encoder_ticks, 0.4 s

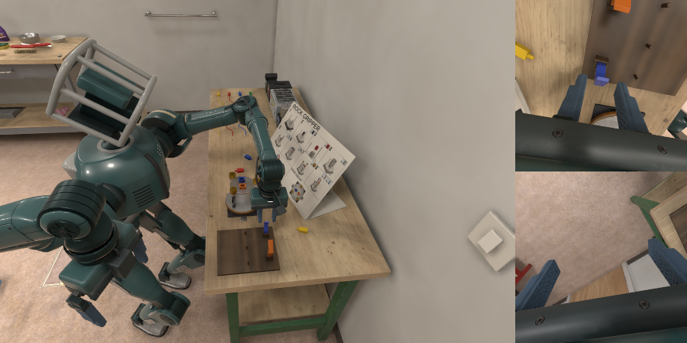R joints 6 131 22 100 -43 105 -157, 317 -361 333, 0 0 -100, 0 100 0, 110. L joints 110 18 -105 84 -69 84 -4, 488 50 107, -1 0 -100, -92 -39 1, 35. Torso joints 247. Base. Camera 606 -522 820, -20 73 -66, 96 29 3
2112,3534,2300,3188,1555,3240,261,110,3303,2252,849,3004,1259,3003,1998,35,247,0,0,2048

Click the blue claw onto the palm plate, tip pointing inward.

2112,3534,2300,3189,1555,3240,261,110,3254,2254,824,3025,1215,2951,2008,35,247,0,0,2048
